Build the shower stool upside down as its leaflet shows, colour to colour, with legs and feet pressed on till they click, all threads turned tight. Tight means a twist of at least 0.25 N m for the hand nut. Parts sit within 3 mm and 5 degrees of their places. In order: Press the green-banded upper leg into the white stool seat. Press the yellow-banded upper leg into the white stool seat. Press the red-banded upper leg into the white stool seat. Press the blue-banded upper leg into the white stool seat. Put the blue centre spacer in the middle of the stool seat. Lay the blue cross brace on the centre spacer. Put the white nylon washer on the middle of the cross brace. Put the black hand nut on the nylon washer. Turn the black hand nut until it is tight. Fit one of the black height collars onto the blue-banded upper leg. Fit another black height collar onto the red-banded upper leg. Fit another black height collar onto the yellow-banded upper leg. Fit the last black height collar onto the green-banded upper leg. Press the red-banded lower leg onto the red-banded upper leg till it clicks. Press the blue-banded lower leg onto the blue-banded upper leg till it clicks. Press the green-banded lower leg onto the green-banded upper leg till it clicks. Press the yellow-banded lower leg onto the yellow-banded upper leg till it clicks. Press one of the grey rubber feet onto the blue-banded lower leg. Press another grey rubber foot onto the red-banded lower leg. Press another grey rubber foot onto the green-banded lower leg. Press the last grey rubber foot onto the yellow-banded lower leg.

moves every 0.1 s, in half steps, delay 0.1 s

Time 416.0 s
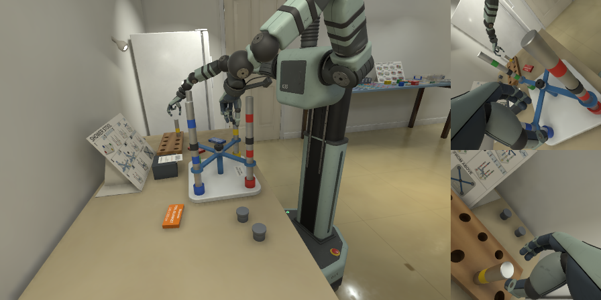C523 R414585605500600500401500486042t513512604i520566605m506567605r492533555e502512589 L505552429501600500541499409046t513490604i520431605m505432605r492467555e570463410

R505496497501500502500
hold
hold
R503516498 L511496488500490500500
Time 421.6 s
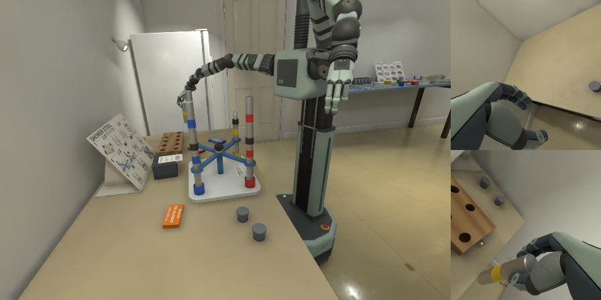C523 R420581651500600500401500486022t512521604i520556605m505557605r492536547e508510634 L569536394500600499540501592046t513490604i520431605m505432605r492467555e582452473

hold
hold
hold
hold
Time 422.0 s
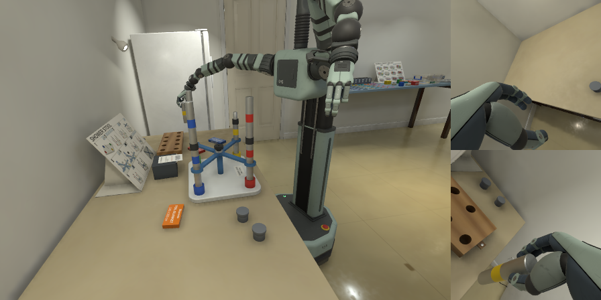C523 R419581650500600500401500486022t512521604i520556605m505557605r492536547e508510634 L568537393500600500540500592046t513490604i520431605m505432605r492467555e582452474

hold
hold
hold
R517488482500490500500
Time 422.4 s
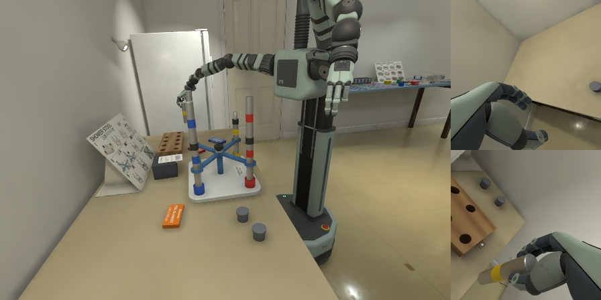C523 R419581650500600500401500486022t512521604i520556605m505557605r492536547e508510634 L568537393500600500540500592046t513490604i520431605m505432605r492467555e582452473

R531480463500480500500
R544468440500470500500
R552462427500466500500
R555460420500462500500
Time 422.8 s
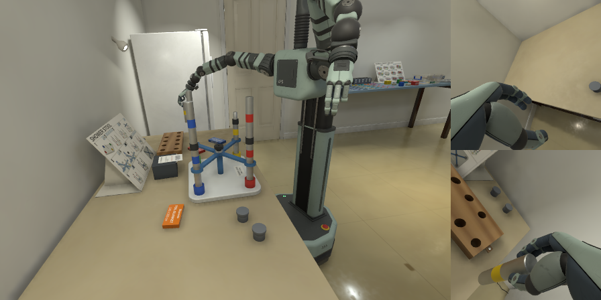C523 R424578643500600500403500474022t512521604i520556605m505557605r492536547e513506639 L568537393500600500540500592046t513490604i520431605m505432605r492467555e582452474

R556462422500460500500t502510498i499495499
R555462423499460498500t502511497i499494498m500495498e529500522
R554462421499462498500t502512497e523518521
R555464423499462498500e517532518
